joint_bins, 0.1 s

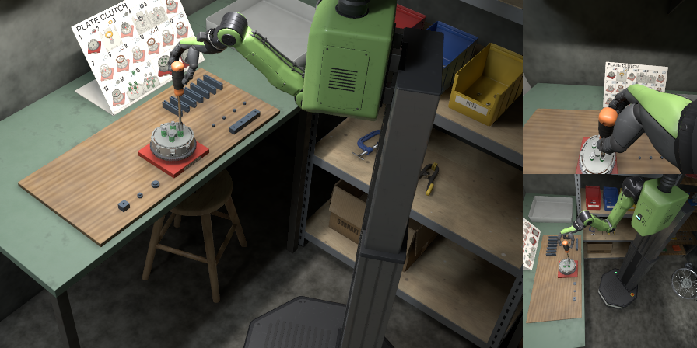R joints 6 13 131 -93 59, 495 -214 1158, 33 32 -89, 70 -72 0, 51, tips 15 14 124, 23 80 125, 6 80 125, -10 40 66. Torso joints 928. Base. Camera -8 1325 2317, 12 -72 -69, -98 -20 4

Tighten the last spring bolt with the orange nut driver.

133 127 126 122 115 137 128 128 128 128 128 128 128 128 128 128 128 128 128 128 128 128
